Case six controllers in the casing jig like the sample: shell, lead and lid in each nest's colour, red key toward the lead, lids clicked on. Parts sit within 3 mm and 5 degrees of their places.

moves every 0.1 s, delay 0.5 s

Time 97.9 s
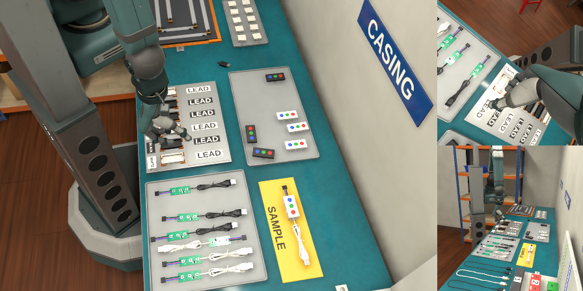C556 R473688386560580504421560494052t525499626i520591628m506541579e445546415

R504500489495490497500t500508501i500496501
R508501477489479494500t500516501i500488502
R510502470485473494500t500516497
R512502468482471495500t500514492i500487496
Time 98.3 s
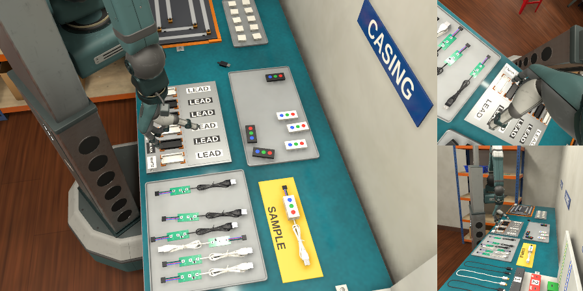C556 R473688386560580504421560494071t516488623i515606624m506543575e445546415

R512502466480470497500t501514483i500489491
R512502465478471499500t500510486i500487484
R512503464477472500500t501511490i501489486
R512505465476473503500t500510496i501490491
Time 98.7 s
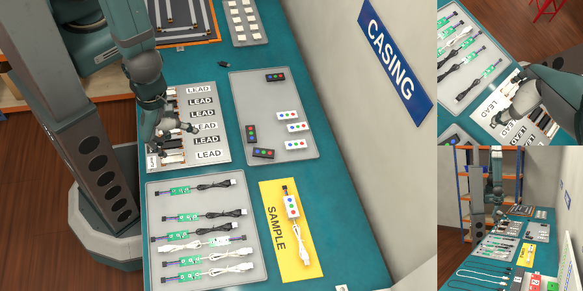C556 R476688379564576510430563466052t516502624i515595626m506543575e445548412

R512508464475473505500t501511499i501490497
R512511465475475506500i501494499
R511514468476478507500i501495500
R509514474479482506500t500498500i500499500
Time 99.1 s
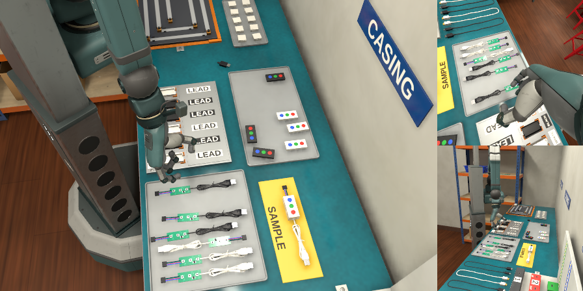C556 R482689364560579513456547423029t516517608i516579611m506543575e446552405

R505509485487490504500t500501498i501491497m500500498
R501503495495497501500t500499500i500497500m500501500
Rt500504498i501495498m500501500
Rt501515494i502487494m500500498
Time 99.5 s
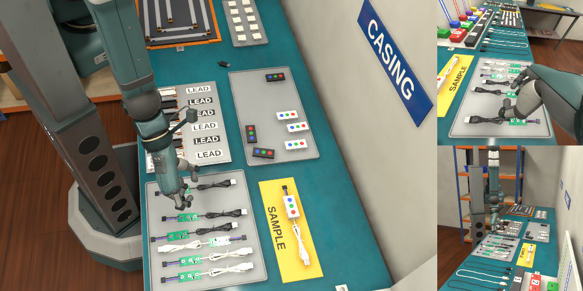C556 R487694349549587505488512402014t517527607i517570608m506543575e450562395

R500500500500500500500t500503499i500497499m501500500 B499500501
Rt500497502i499504503m500500501 B493500505
B482500513
R499500499 B468500519
